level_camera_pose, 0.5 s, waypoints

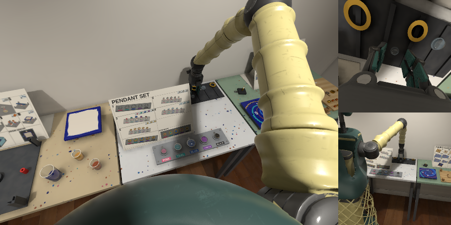R 170 761 800, 1 100 0, 96 -1 29, 50. Base. Head -16 51. Camera 1640, 0 78 63, 100 0 0
R542690450501600500596499529050 B500500500 E500500

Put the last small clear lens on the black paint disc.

R543697450501600500596499529027
